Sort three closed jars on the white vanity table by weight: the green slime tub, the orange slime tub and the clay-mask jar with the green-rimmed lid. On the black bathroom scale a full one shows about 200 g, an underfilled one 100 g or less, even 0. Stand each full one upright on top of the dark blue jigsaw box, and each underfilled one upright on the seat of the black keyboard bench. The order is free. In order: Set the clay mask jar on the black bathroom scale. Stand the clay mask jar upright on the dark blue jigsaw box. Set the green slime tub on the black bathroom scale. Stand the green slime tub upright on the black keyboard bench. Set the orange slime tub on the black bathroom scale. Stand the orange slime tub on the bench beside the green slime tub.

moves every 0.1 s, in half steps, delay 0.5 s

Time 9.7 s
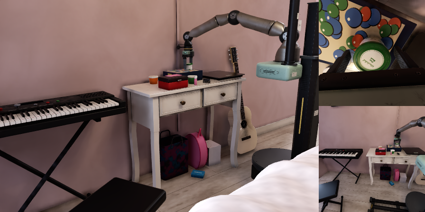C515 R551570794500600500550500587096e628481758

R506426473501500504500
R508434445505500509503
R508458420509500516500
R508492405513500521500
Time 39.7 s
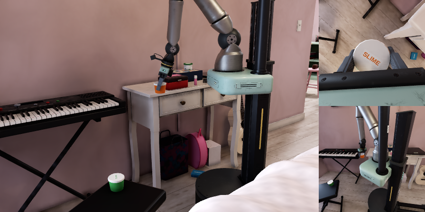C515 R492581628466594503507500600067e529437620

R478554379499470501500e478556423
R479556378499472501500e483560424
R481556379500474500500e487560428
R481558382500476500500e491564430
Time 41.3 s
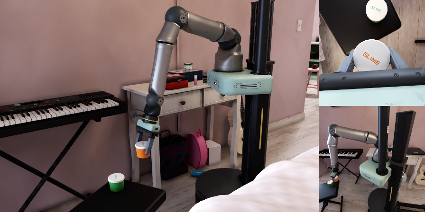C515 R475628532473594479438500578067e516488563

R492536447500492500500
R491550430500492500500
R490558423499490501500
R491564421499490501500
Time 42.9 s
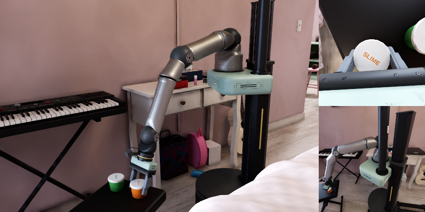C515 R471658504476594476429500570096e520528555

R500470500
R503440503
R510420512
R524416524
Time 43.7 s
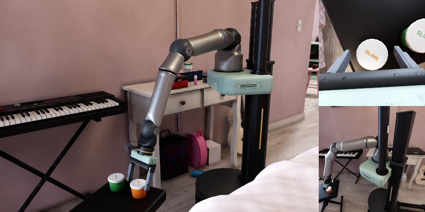C515 R472647505476594476429500570096e520515554

R518482519
hold
hold
hold
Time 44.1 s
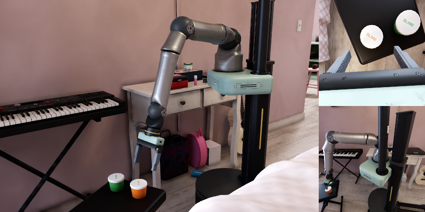C515 R481632514475594475429500570096e522494555

hold
hold
hold
hold
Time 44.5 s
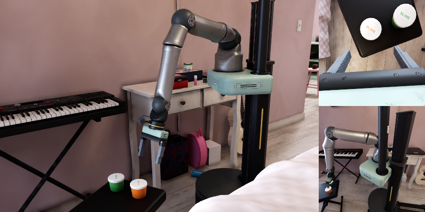C515 R483629517476594476429500570096e523491555

hold
hold
hold
hold
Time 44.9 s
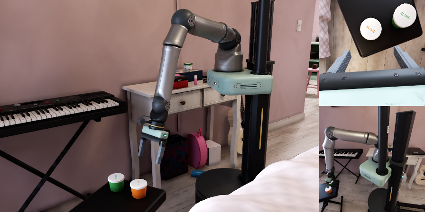C515 R483629516476594476429500570096e522491555

hold
hold
hold
hold
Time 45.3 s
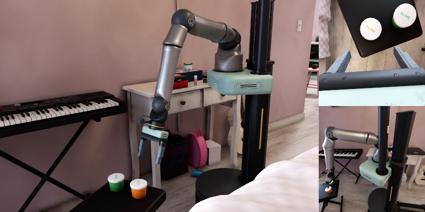C515 R483629516476594476429500570096e522491555

hold
hold
hold
hold
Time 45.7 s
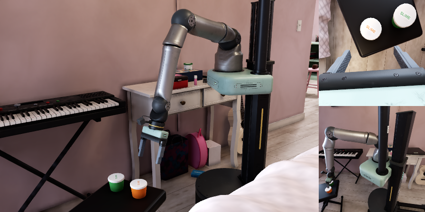C515 R483629516476594476429500570096e522491555

done
